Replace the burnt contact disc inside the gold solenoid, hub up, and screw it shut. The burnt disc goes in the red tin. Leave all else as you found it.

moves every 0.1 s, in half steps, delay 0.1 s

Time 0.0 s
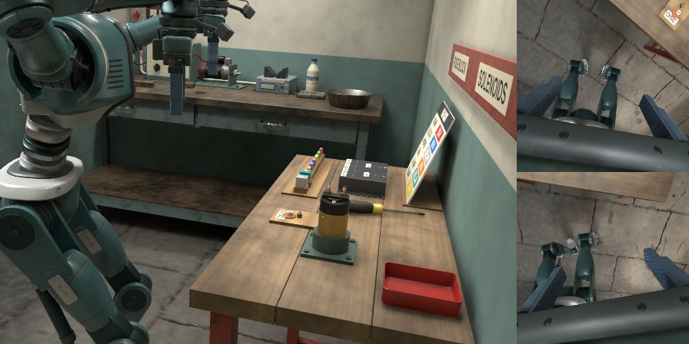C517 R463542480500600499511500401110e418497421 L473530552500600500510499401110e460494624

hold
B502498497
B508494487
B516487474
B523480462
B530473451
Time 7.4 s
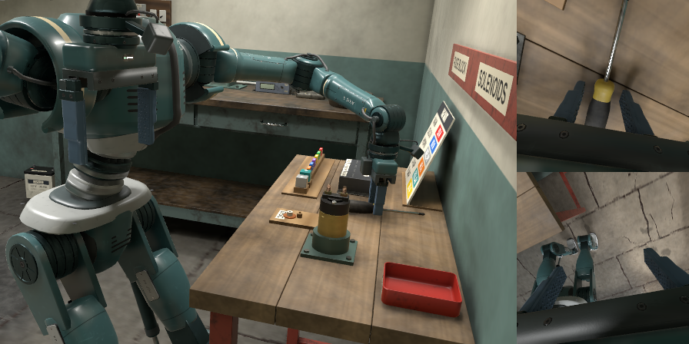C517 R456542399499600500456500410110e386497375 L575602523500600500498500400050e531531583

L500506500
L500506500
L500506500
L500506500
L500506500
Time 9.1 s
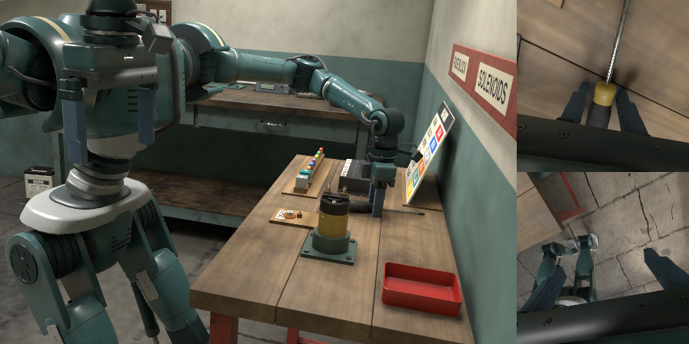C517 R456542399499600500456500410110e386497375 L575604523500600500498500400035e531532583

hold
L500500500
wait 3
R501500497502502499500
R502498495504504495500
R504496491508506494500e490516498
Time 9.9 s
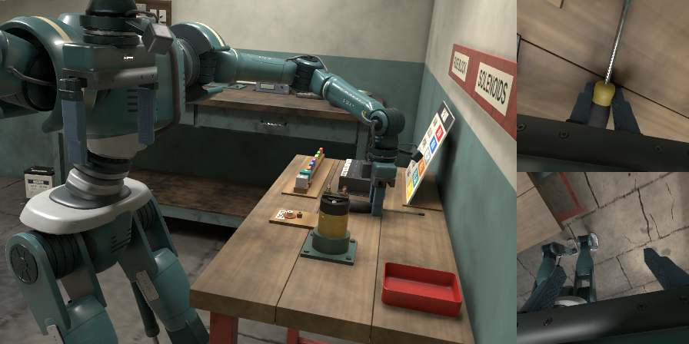C517 R456542399500600500455500411110e386497375 L574604523500600500498500400027e531532582

R507494487512508492500e484518499
R510494484515510490500e483526498
R512494480518512486500e484538495
R515496477521514485500e483548493
R519496475525514483500e489554492
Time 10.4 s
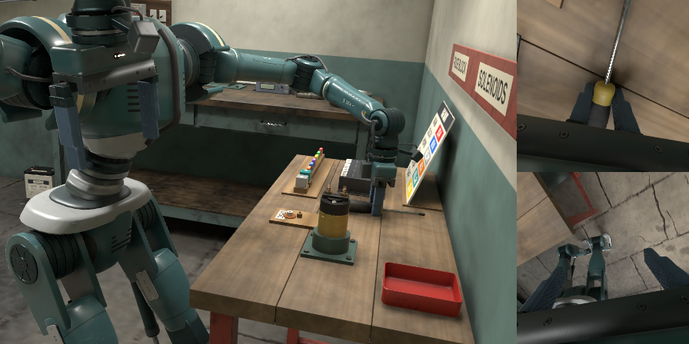C517 R458540396508599511449514415110e382504374 L575604523500600500498500400027e531532582

R523496475527514482500e493560490
R527498475528512481500e499566489
R533500476532510479500e507570487
R540502477535508480500e514572488
R547502482535506480500e531570486
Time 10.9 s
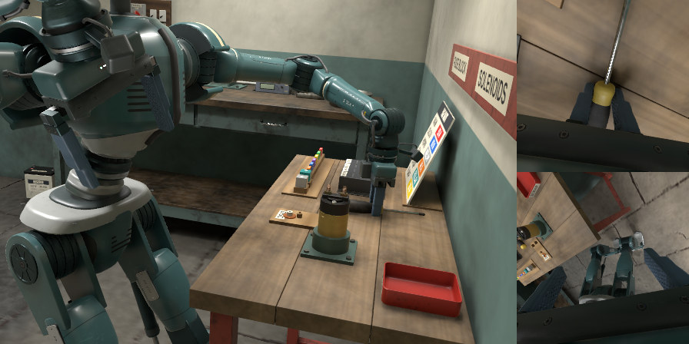C517 R465540389527590534445543429110e381520371 L575604523500600500498500400027e531532582

R557502489535502480500e545570486
R568502497535496480500e558568486
R575500506532494484500e570554487
R582498516529490487500e584548488
R590494526526486489500e592536491
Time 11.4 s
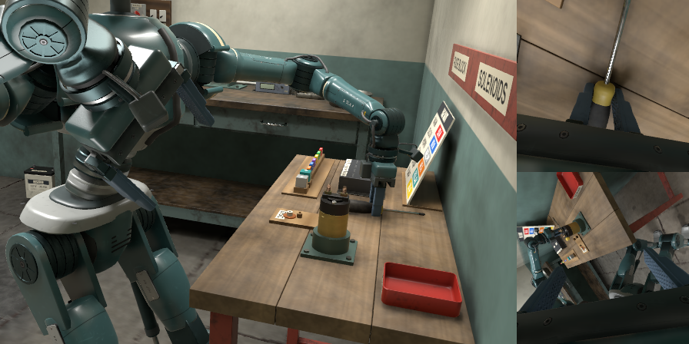C517 R480540387540569560454572447110e394538368 L575604523500600500498500400027e531532582

R594490535521484489500e598522494
R596484547518482491500e602506497
R595480557512482494500e602492502
R593476563507482496500e605478507
R587474568501482497500e603468512
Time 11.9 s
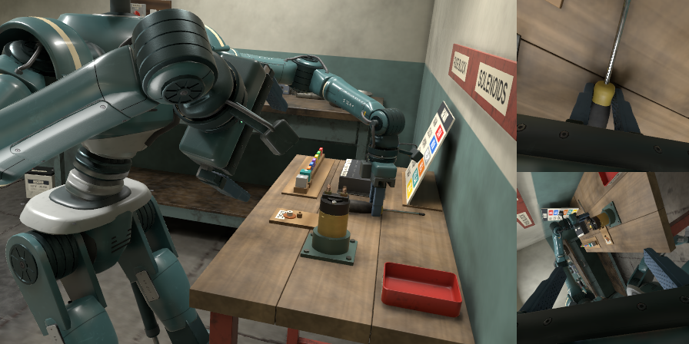C517 R504537398534554577468584456110e420542367 L575604523500600500498500400027e531532582

R580472569496482500500e597456518
R574472570491484500500e588450522
R566472567488486499500e575442524
R557474563486488498500e567438526
R550474558484490499500e561438532 Le500500500
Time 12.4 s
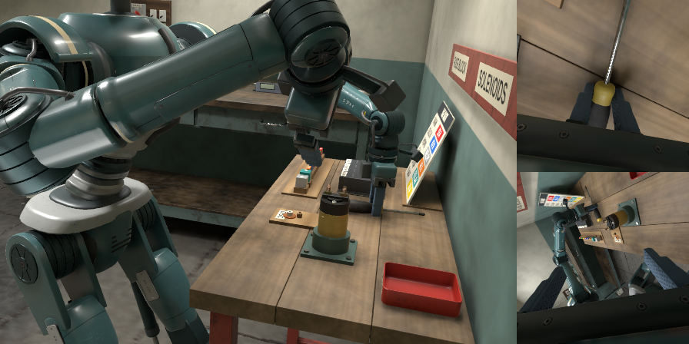C517 R525530416522557579476582448110e445530372 L575604523500600500498500400027e531532582

R544476551482492500500e553442533
R536480544482494500500e543442532
R531482538484496499500e535448529
R525484532486498498500e527454527
R521486523486498498500e519462524
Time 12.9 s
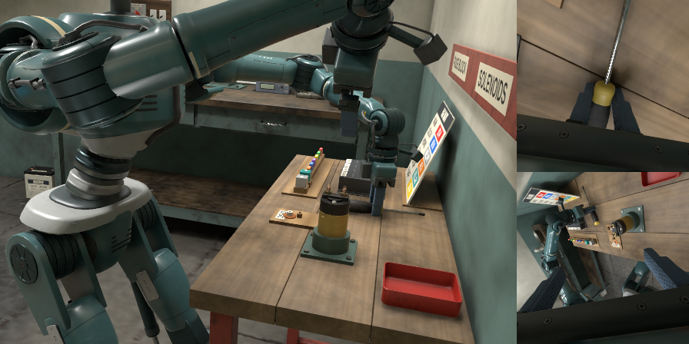C517 R536524429516569571480573434110e458515380 L575604523500600500498500400027e531531582

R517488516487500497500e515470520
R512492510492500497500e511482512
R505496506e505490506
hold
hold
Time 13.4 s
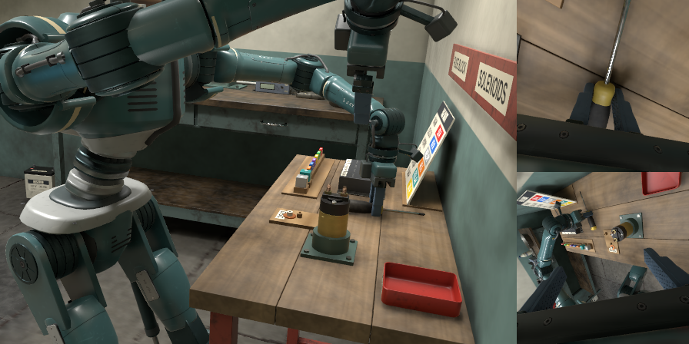C517 R540521433516574565482567428110e462508385 L575604523500600500498500400027e531531582

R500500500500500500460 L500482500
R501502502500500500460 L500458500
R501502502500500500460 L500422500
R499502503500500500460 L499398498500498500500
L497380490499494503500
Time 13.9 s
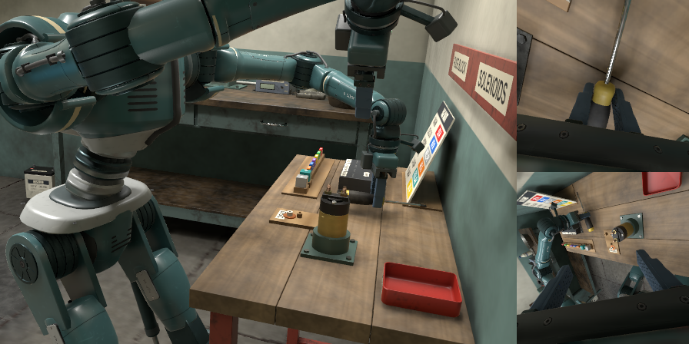C517 R540522433516574565482567428086e462508385 L574596523500600500498500400028e531529584

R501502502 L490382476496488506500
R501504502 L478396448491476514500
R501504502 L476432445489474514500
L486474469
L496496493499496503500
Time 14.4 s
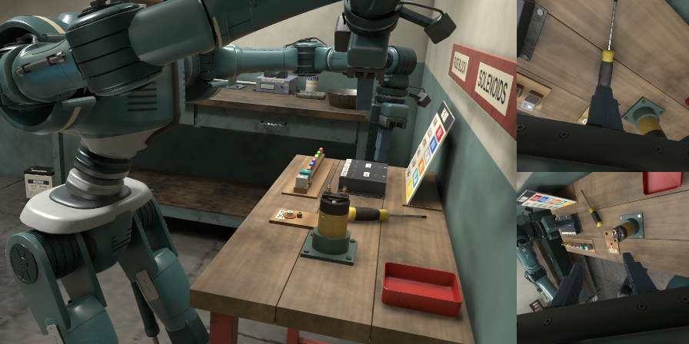C517 R540522434517574565482567428055e462508385 L571568515494600494512495401000e533521581

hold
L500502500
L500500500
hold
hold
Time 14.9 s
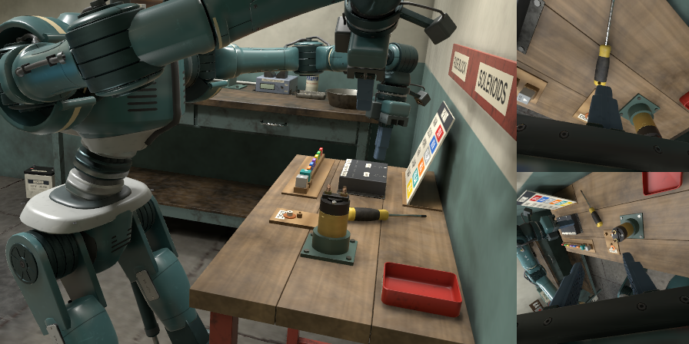C517 R540522434516574565482567428055e462508385 L570568514493600493514494401000e533521580

L505516497504496495540
L510536497507492492540
L511564495509490491540
L510580497507492492540
L506582499506494495500
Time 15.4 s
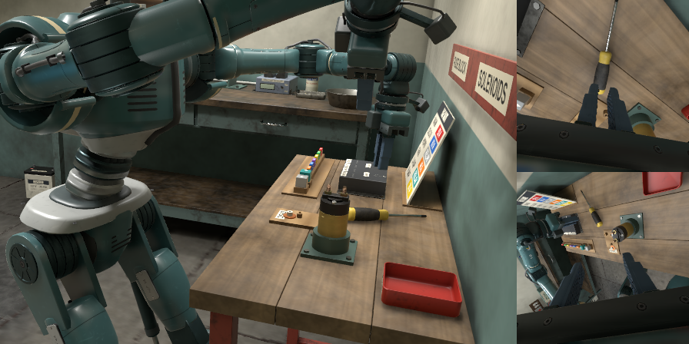C517 R540522434517574565482567428055e462508385 L572575513497600497518498402019e534523579

L502574499
L500552500
L500534500
L500516500499500498500
L500506500
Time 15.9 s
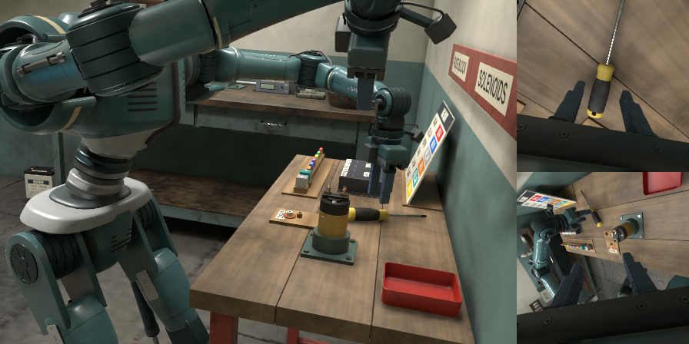C517 R540522434516574565482567428055e462508385 L573591513499600500521500402050e534529577

hold
hold
L501502502
L503506501
L504508500500502500500
L504510500
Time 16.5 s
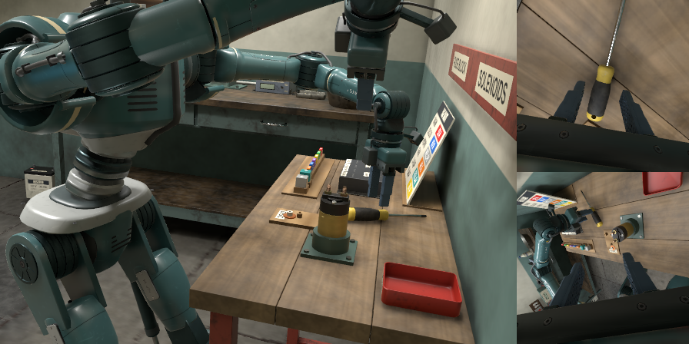C517 R540522434517574565482567428055e462508385 L573593513500600500521500402050e534529577

L505510502
L505510502
L504508500
L504508500500502500500
L504510500
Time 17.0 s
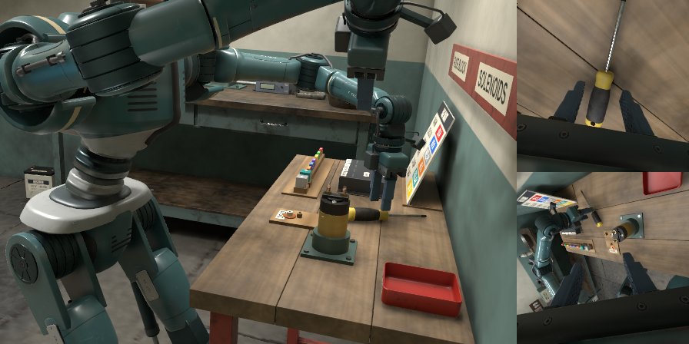C517 R540522434516574565482567428055e462508385 L574595513500600500520500402050e534530577

L504510500
L503510501
L501510502
L501510502
L500510500
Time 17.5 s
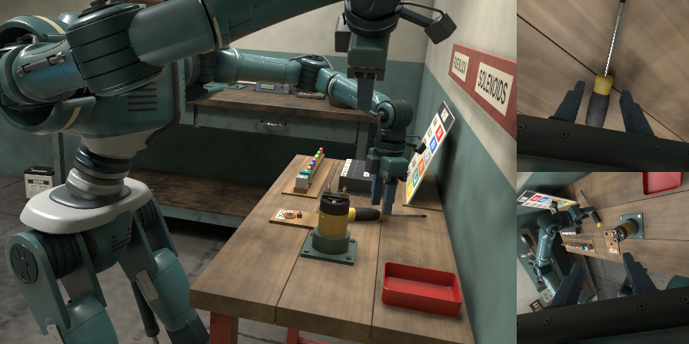C517 R540522434516574565482567428055e462508385 L575598513500600500519500402050e535531576

L500510500
L500510500
L500510500
L500512500
L500512500
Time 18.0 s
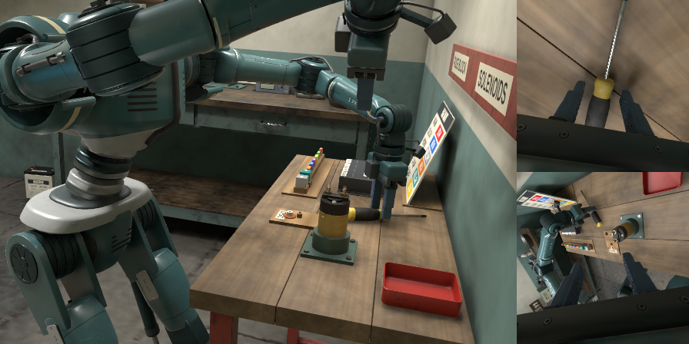C517 R540522434516574565482567428055e462508385 L575600513500600500519500402050e535532576

L500510500
L500510500
L500508500
L500506500
L500506500
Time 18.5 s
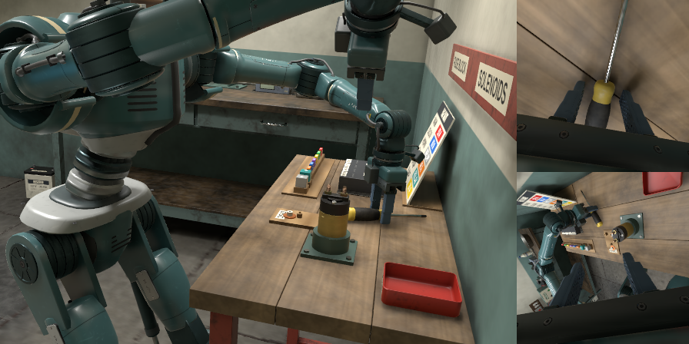C517 R540522434516574565482567428055e462508385 L575603514500600500519500402050e535533575

L500506500
L500506500
L500508500
L500500500
hold
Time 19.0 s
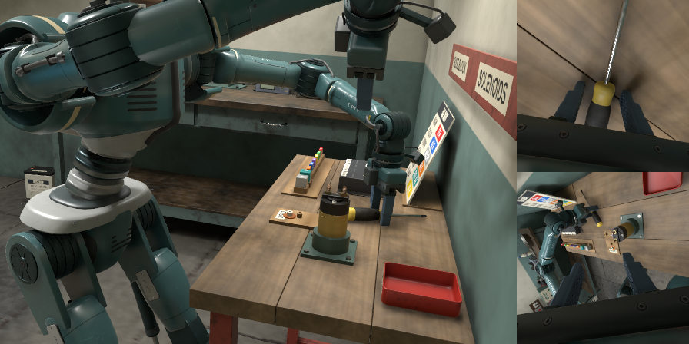C517 R540522434517574565482567428055e462508385 L575604513500600500519499402050e535534575

hold
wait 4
L500498500500500500460
L500498500500500500460
L500498500500500500460
L500500500
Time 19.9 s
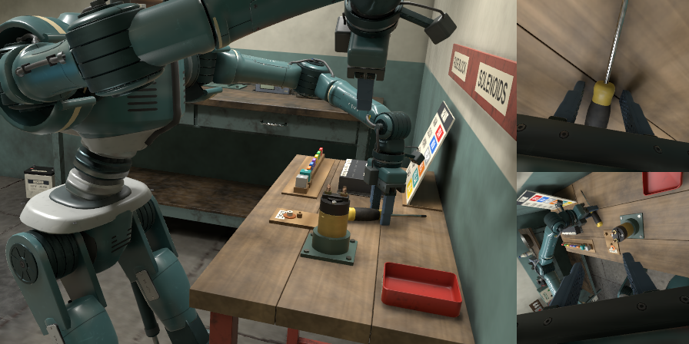C517 R540522434516574565482567428055e462508385 L575604513500600500519500402050e535534575

hold
L500500500500500500460
L500500500500500500466
hold
hold
